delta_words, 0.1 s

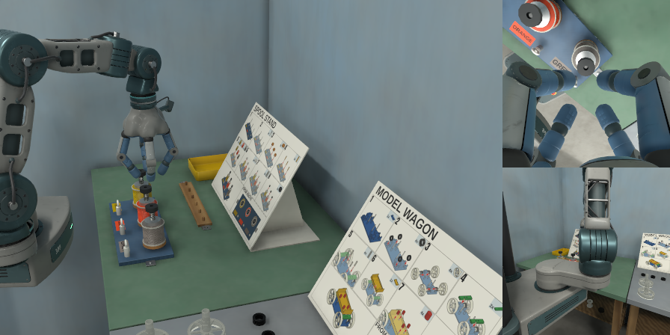R -247 522 1228, 0 100 0, 29 0 -96, 40, tips 0 -29 157, 29 0 157, 0 30 157, -29 0 157. Base. Camera 1544, 0 39 92, 100 0 0

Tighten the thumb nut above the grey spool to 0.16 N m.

done
